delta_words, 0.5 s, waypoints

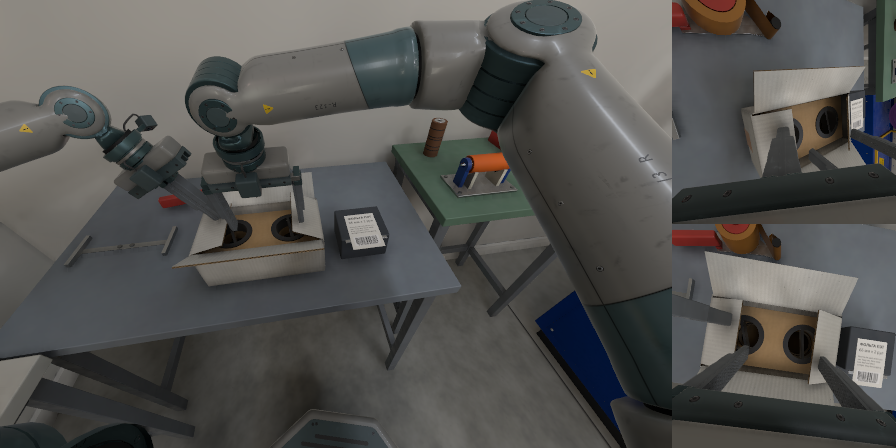R -144 351 373, -2 98 21, 99 -1 17, 128. L -273 366 409, 49 87 8, 86 -49 15, 0. Base. Camera 502, 0 70 71, 100 0 0

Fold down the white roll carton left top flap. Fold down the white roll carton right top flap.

R left 24 down 26 near 4 tipaway 0 L right 9 down 11 away 1 tipaway 0 open 1 B500500500
